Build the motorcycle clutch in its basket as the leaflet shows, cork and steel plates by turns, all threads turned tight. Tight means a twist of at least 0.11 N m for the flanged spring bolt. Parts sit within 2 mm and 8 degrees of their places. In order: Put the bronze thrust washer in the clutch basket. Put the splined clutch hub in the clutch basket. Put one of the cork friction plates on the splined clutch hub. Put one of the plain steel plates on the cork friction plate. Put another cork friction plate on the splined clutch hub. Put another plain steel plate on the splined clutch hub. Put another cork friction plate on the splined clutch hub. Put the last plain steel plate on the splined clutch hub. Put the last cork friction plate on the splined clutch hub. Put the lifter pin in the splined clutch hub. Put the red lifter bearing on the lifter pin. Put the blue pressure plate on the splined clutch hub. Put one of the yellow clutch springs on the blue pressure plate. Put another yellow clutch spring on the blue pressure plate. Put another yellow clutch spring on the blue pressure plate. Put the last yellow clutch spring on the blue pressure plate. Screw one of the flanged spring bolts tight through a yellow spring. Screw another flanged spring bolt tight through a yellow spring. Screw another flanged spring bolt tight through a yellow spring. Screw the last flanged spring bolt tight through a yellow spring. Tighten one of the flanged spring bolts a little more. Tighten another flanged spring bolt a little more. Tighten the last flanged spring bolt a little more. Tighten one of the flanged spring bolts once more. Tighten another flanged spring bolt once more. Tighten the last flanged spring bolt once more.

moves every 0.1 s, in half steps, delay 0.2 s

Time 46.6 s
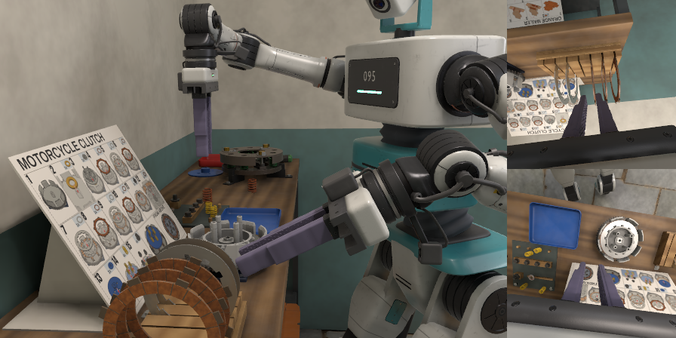C511 R475539495500600500489500401026e494484567 L496555388412547512488502401020e624551392

L497502501500498500500
hold
hold
L489506500
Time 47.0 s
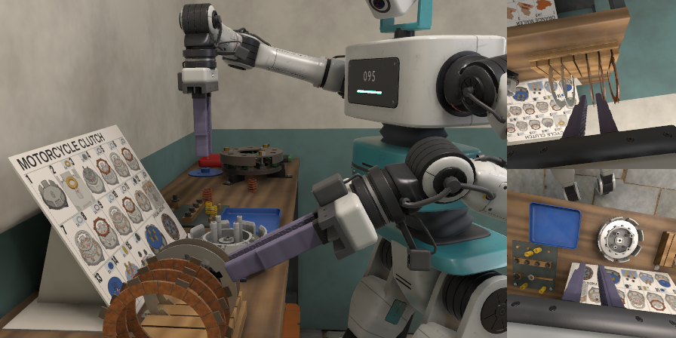C511 R475539495500600500489500401026e494484567 L493556388412546510488500401020e622551392

L478512502
R500500500 L471514501
L471514501
L477512503
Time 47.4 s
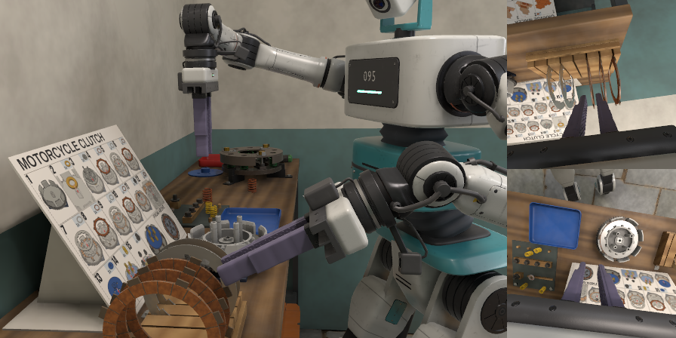C511 R475539495500600500489500401026e494484567 L490558388412546510489500401020e621552391

L484510502
L491504501
hold
hold
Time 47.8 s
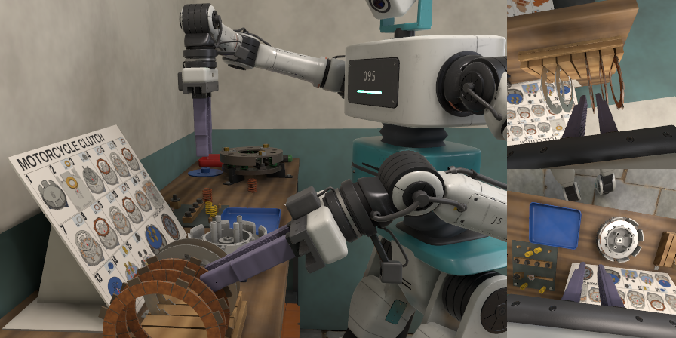C511 R475539495500600500489500401026e494484567 L486560388412546510489500401020e616552391

L500500500500500500480
hold
hold
hold
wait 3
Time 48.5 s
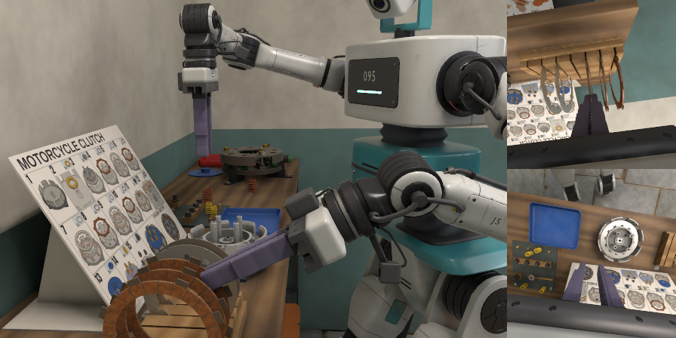C511 R475539495500600500489500401026e494484567 L486560388412546510489500401002e616553391

hold
L500482500
L500460500
L500426500
L500398500
L500386500
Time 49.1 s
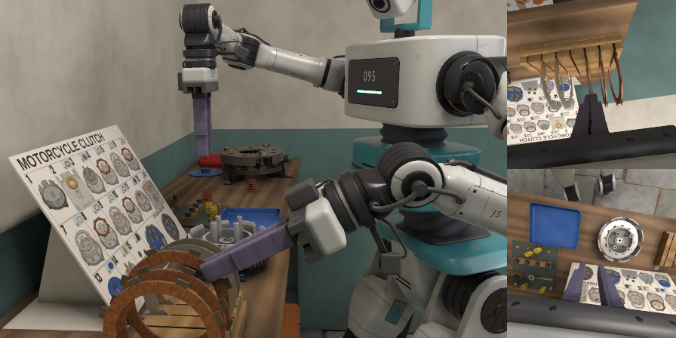C511 R475539495500600500489500401026e494484567 L486556388412547510489500401002e615551389

L501388503502502501500
L501408507504502500500
L501434513512502496500
L500462537531504487500
